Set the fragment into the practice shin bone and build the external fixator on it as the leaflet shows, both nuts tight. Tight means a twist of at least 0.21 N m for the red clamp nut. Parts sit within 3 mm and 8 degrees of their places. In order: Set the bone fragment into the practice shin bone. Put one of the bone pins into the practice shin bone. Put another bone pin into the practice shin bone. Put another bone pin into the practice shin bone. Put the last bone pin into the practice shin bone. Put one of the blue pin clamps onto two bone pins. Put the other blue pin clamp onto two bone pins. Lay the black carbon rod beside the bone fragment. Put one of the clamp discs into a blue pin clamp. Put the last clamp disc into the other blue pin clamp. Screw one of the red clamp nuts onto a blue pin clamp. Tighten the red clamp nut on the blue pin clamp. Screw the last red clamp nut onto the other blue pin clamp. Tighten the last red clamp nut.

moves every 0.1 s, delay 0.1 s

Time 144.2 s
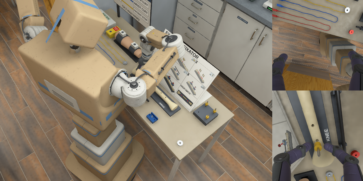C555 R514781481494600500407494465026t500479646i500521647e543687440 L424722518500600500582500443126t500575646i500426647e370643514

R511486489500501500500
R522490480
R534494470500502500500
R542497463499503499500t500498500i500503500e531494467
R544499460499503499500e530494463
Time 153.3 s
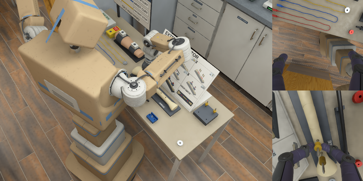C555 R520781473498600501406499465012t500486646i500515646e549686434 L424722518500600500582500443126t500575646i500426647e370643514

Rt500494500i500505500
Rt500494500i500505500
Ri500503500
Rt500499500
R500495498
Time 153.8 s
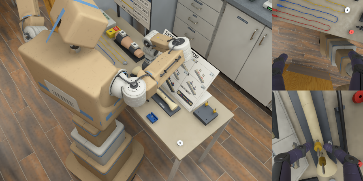C555 R520782473498600501406499465025t500479646i500520646e549686434 L424722518500600500582500443126t500575646i500426647e370643514

R500488498
R506484494
R517483484
R529482474501499500500t500497500i500502500e525484470
R539479466e529481459
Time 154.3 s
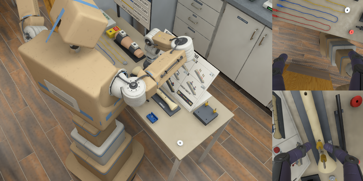C555 R525775469498600502406499465025t500479646i500521646e556681427 L424722518500600500582500443126t500575646i500426647e370643515

R544481461501500501500i500502500
R547487459501501501500
R547493460501500500500
R547497460501500500500
R548499459501500500500
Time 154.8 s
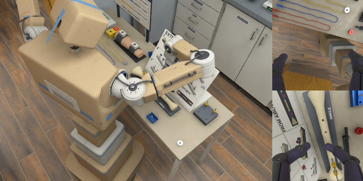C555 R549769449497600505406499465029t500476646i500523646e570677397 L424722517500600500582500443126t500575646i500426647e370643514

R548499458501500500500e508503447
R547499459502500500500e503503451
R546499460
R547501464501500500500
R549503472
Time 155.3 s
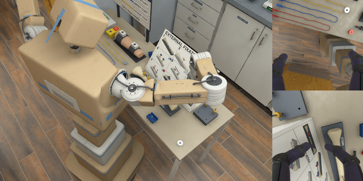C555 R576769427496600508406499465030t500476646i500523646e572681371 L424722517500600500582500443126t500575646i500426647e370643515

R548508487501500499500
R548513506501500499500
R541514516501500499500
R529510516501500498500
R516505510501500498500
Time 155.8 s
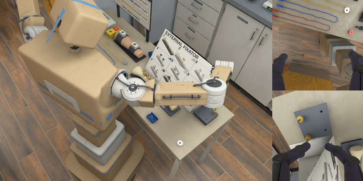C555 R599774425494599510406498465030t500476646i500523646e573683378 L424722517500600500582500443126t500575646i500426647e370643515

R505501504
R500499501
hold
hold
hold
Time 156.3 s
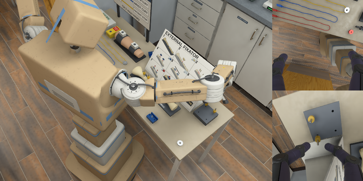C555 R603776428496599511406500465030t500476646i500523646e573684382 L424722517500600500582500443126t500575646i500426647e370643515

R498501501
R497505501
R497511502
R497516502
R497518502
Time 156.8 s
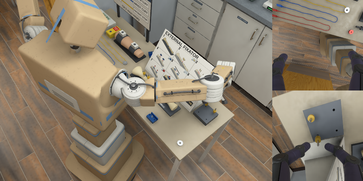C555 R603780429496599511406500465030t500476646i500523646e573687384 L424722517500600500582500443126t500575646i500426647e370643515

R497517502
R498513501
R498507500t500505500i500495500
R498502500
Rt500505500
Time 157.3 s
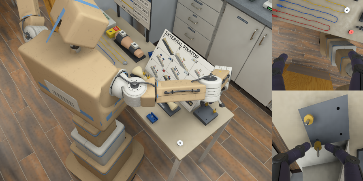C555 R603788429496599511406500465025t500479646i500521647e573691386 L424722517500600500582500443126t500575646i500426647e370643515

Rt500505500i500495500
Rt500505500i500495500
Rt500505500i500495500
Rt500505500i500495500
Rt500503499i500495498
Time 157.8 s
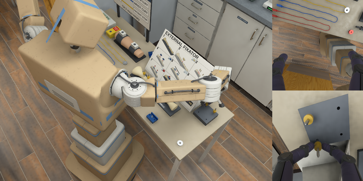C555 R603788430496599511406500465013t500485646i500515647e573691386 L424722517500600500582500443126t500575646i500426647e370643515

Rt500506497i500488495
Rt500511495i500482492
hold
Rt500512495i500483493
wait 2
R499494500
R499488500
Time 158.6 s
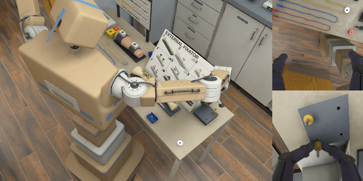C555 R603788430496599511406500465010t500486646i500514646e573691386 L424722517500600500582500443126t500575646i500426647e370643515

R498483499
R496479498
R486479492
R473481486
R461479479501500501500
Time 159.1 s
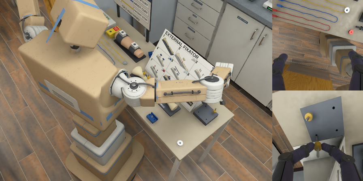C555 R599779428496599511406501465010t500486646i500514646e573686377 L424722517500600500582500443126t500575646i500426647e370643515

R453478479
R449485496
R446493517
R446499530
R447500533e504495536
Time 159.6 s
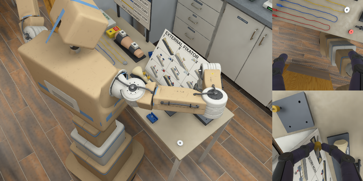C555 R577772425497599512406501465010t500487646i500514646e572685367 L424721517500600500582500443126t500575646i500426647e370643515

R447499532500500502500e503494539
R447498531e500495545
R448498530501499502500
R454499528
R465499521
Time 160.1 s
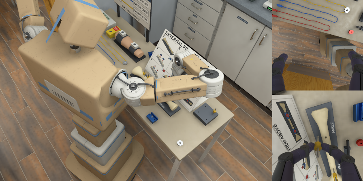C555 R549773442495599512406500465010t500487646i500514646e572682389 L424722517500600500582500443126t500575646i500426647e370643515

R477499513500500501500
R488498506
hold
hold
hold
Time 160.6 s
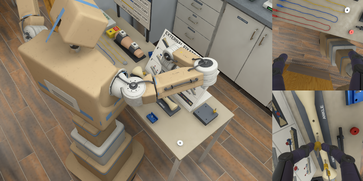C555 R538773449494599512406499465010t500487646i500514646e570682400 L424722517500600500582500443126t500575646i500426647e370643515

hold
hold
hold
R500499498
hold
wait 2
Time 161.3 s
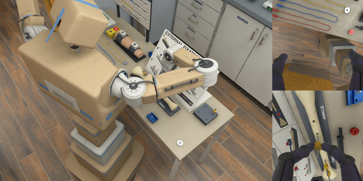C555 R539773449494599512406499465010t500487646i500514646e570682399 L424722517500600500582500443126t500575646i500426647e370643515

R499503500
R499506500
R500507499
R500507499
R499508499
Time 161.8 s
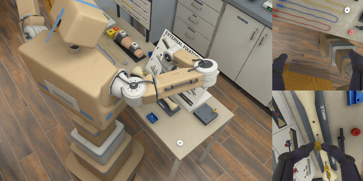C555 R539776449494599512407499465010t500487646i500514646e570685400 L424722517500600500582500443126t500575646i500426647e370643515

R499509499
R499508499
R499507499
R499506499
R500504500
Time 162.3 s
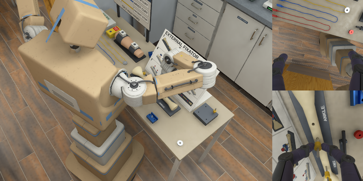C555 R539780449494599512407498465010t500487646i500514646e570687401 L424722517500600500582500443126t500575646i500426647e370643515

hold
R499500499
hold
hold
Rt500509496i500487495
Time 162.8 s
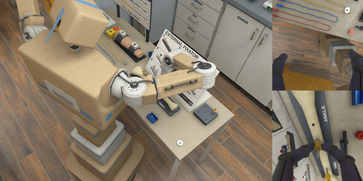C555 R539781449494599512406499465011t500486646i500514646e570688401 L424722517500600500582500443126t500575646i500426647e370643515

Rt500503499i500495499
Rt500499500i500501500
Rt500497500i500503500
Rt500495500i500505500
Rt500494500i500506500
Ri500504500
hold
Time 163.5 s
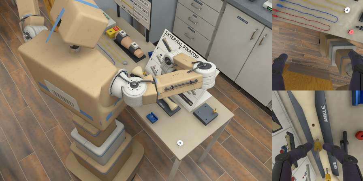C555 R539782449494599512406499465023t500480646i500520647e570688401 L424722517500600500582500443126t500575646i500426647e370643515

R499497499
R499492499
R501485498e500488498
R507480494
R516478489499500499500
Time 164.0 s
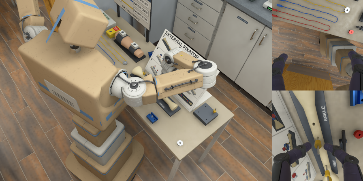C555 R539778449494599513406499465025t500479646i500521647e570686400 L424722517500600500582500443126t500575646i500426647e370643515

R530484480498500499500
R541492473497500499500t500498500i500502500
R548497469
R549498468498500499500t500498500i500502500
R548499467497500498500
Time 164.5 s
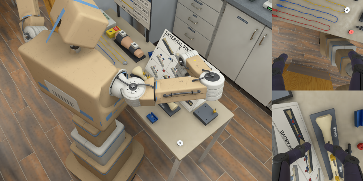C555 R559772436495599510406499465028t500477646i500522647e573683383 L424722517500600500582500443126t500575646i500426647e370643515

R548499469497500498500e498499479
R548499470497500498500
R548498474497500497500
R552499480497500497500
R554502488497500498500
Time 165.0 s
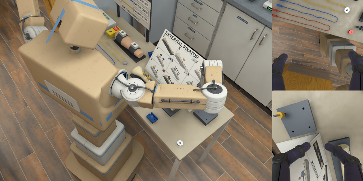C555 R586773421497600505406499465029t500477646i500523647e572683370 L424722517500600500582500443126t500575646i500426647e370643514

R553505493497500498500
R547506497498500497500
R535505499498500497500
R523503500
R510501500499500498500
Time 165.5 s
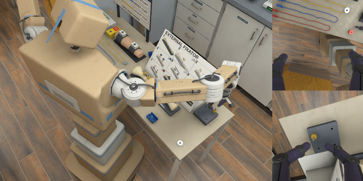C555 R611776418499600501406499465030t500477646i500523647e573686385 L424722517500600500582500443126t500575646i500426647e370643514

R502499500
hold
hold
hold
hold
R497498500
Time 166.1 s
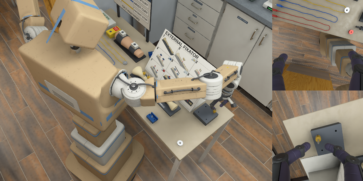C555 R612776418500600500406500465030t500477646i500523647e573686386 L424722517500600500582500443126t500575646i500426647e370643514

hold
R497498500
hold
hold
hold
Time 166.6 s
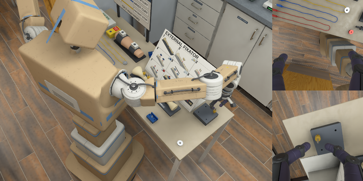C555 R612776418500600500406500465030t500477646i500523647e573686386 L424722517500600500582500443126t500575646i500426647e370643514

R498501499
R498505499
R498511500
R498516500
R498518499
R499517499
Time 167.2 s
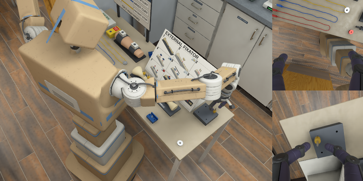C555 R612783418500600500406500465030t500477646i500523647e573690387 L424722517500600500582500443126t500575646i500426647e370643514

R499513499
R498508500t500505500i500495500
R498502500500500499500
Rt500505500i500495500
Rt500505500i500495500
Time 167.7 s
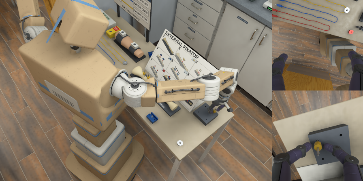C555 R612788418500600500406500465023t500480646i500520647e573692388 L424722517500600500582500443126t500575646i500426647e370643514

Rt500505500i500495500
Rt500505500i500495500
Rt500505500i500495500
Rt500503498i500494497
Rt500507496i500487494
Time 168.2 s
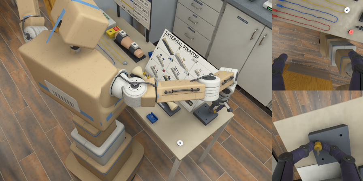C555 R612788418500600500406500465013t500486646i500515647e573692388 L424722517500600500582500443126t500575646i500426647e370643514

Rt500511494i500481491
Ri500483493
Rt500511496
hold
hold
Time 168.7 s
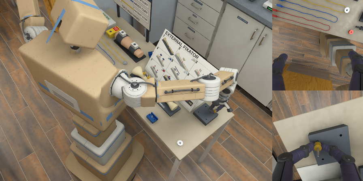C555 R612788418500600500406500465010t500486645i500514646e573692388 L424722517500600500582500443126t500575646i500426647e370643514

R498494500
R498488500
R498482500
R497478500
R487476503
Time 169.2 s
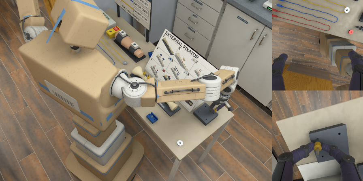C555 R612783418500600500406500465010t500486645i500514646e573689386 L424722517500600500582500443126t500575646i500426647e370643514

R475475507
R463473512500500501500
R454472516
R447479518e499487494
R443489519e499489503
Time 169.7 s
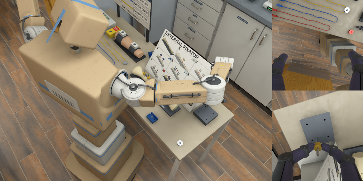C555 R595770424501600501406501465010t500486645i500514646e573682378 L424722517500600500582500443126t500575646i500426647e370643515

R441496520500500502500
R440500520
R441503520
R443504519
R444506518501500502500
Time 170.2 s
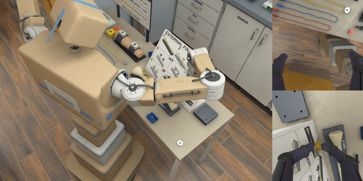C555 R568769433500600500406500465010t500486645i500514646e572681384 L424722517500600500582500443126t500575646i500426647e370643515

R449506517e496501532
R460504513e495499529
R474502508
R487501502
hold
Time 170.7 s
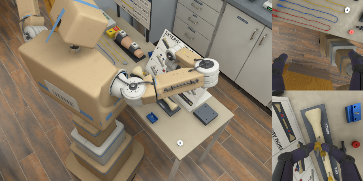C555 R545773441499600501406500465010t500486645i500514646e570681399 L424722518500600500582500443126t500575646i500426647e370643515

hold
R500498500500500501500
hold
hold
R499499499
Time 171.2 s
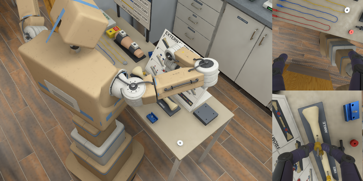C555 R545772441498600501406499465010t500486645i500514646e570681399 L424722517500600500582500443126t500575646i500426647e370643515

hold
R500499498
R500499498
hold
hold
R499503499
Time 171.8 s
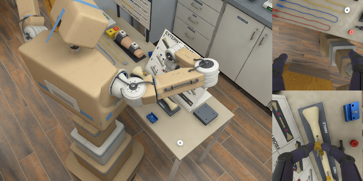C555 R545773441498600501406498465010t500486645i500514646e570681398 L424722517500600500582500443126t500575646i500426647e370643515

R499506499500500499500
R499508499
R499507499
R499507499
R500508499
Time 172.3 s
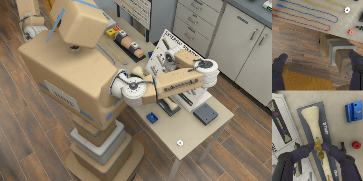C555 R545777441499600501406499465010t500486645i500514646e570684399 L424722517500600500582500443126t500575646i500426647e370643515

R500509499
R499508499501500500500
R499506499
R499504499
hold
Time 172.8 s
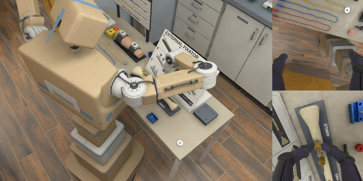C555 R545781441499600501406499465010t500486645i500514646e570687400 L424722517500600500582500443126t500575646i500426647e370643515

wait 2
Rt500508496i500488495
Rt500503499i500496499
Rt500499500i500501500
Rt500497500i500503500
Rt500495500i500505500
hold
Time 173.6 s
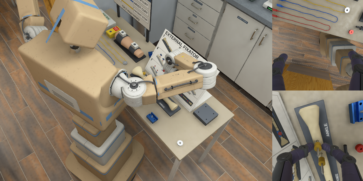C555 R545782441499600502406499465015t500484645i500516646e570687400 L424722517500600500582500443126t500575646i500426647e370643515

Rt500497500
Rt500498500
Ri500501500
R499492499
R499484499500498499500
R499471499500489496500e496479505
